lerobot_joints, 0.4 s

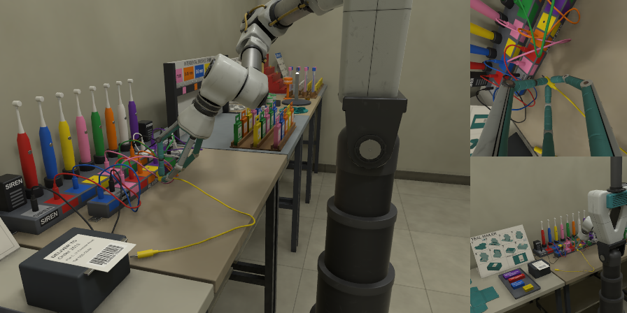R joints 74 45 -124 136 14 -81 -68, 457 -115 68, 55 -1 -84, -84 1 -55, 9, tips 0 -9 198, 11 5 199, -11 5 199. Torso joints 432. Base. Camera 45 644 391, 28 -91 -31, -96 -29 -1
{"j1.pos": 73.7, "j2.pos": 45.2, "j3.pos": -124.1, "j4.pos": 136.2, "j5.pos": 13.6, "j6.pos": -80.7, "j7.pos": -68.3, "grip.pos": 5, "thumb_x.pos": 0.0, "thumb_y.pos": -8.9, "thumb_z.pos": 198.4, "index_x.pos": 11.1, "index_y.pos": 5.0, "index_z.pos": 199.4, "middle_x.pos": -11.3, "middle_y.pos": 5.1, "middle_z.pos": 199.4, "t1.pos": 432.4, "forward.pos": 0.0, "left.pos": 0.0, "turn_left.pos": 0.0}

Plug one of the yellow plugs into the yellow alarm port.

{"j1.pos": 73.0, "j2.pos": 44.5, "j3.pos": -123.2, "j4.pos": 126.7, "j5.pos": 7.5, "j6.pos": -74.8, "j7.pos": -68.6, "grip.pos": 0, "thumb_x.pos": 0.0, "thumb_y.pos": -8.6, "thumb_z.pos": 198.9, "index_x.pos": 8.1, "index_y.pos": 5.0, "index_z.pos": 198.4, "middle_x.pos": -7.8, "middle_y.pos": 4.7, "middle_z.pos": 198.4, "t1.pos": 432.5, "forward.pos": 0.0, "left.pos": 0.0, "turn_left.pos": 0.0}
